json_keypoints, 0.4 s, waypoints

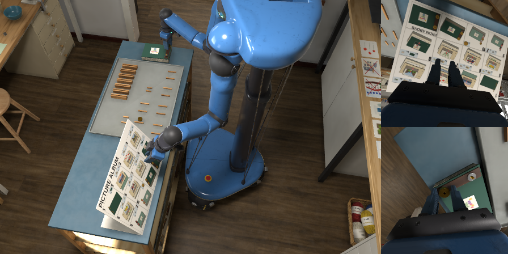R 377 -423 56, 0 0 -100, 39 92 0, 32. L 371 422 210, 50 0 -87, 0 100 0, 22. Base. Camera 155 1089 1510, 3 -54 -84, -100 -6 1
{"right": {"points": [377.3, -422.9, 176.2, 367.1, -447.1, 56.3, 387.6, -399.2, 56.2]}, "left": {"points": [311.2, 422.6, 314.2, 370.9, 443.4, 210.0, 370.8, 401.4, 210.0]}, "base": [0.0, 0.0, 0.000]}

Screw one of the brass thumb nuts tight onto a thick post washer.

{"right": {"points": [376.7, -420.0, 176.7, 390.4, -442.3, 56.7, 363.4, -397.7, 56.6]}, "left": {"points": [310.8, 422.8, 314.9, 370.3, 443.4, 210.7, 370.2, 401.3, 210.8]}, "base": [0.0, 0.1, 0.000]}
